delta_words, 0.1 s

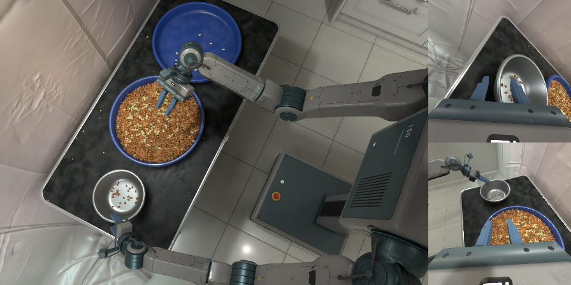R -170 947 336, -49 64 -59, -77 0 64, 30. L -378 1157 -45, -60 65 47, 12 -51 85, 45. Camera 1237, 0 97 22, 100 0 0

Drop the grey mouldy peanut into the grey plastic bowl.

R right 0 L right 27 up 40 near 21 tipaway 0
